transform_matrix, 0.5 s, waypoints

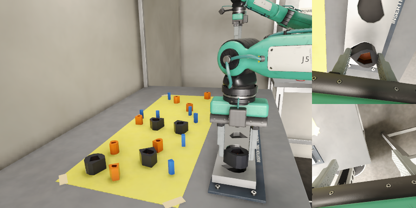R 480 -344 267, 0 0 -100, 0 -100 0, 110. L 365 514 60, 0 0 -100, -100 -9 0, 51. Base. Camera 309 1012 326, 43 -86 -29, -90 -43 -5
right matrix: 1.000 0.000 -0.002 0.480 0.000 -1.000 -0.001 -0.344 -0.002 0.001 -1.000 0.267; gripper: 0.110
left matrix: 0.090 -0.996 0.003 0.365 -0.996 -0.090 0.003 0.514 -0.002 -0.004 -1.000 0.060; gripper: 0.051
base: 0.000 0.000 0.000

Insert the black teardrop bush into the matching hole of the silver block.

right matrix: 1.000 0.000 -0.002 0.480 0.000 -1.000 0.000 -0.344 -0.002 0.000 -1.000 0.267
left matrix: 0.082 -0.997 0.002 0.369 -0.997 -0.082 0.002 0.516 -0.002 -0.003 -1.000 0.049; gripper: 0.042
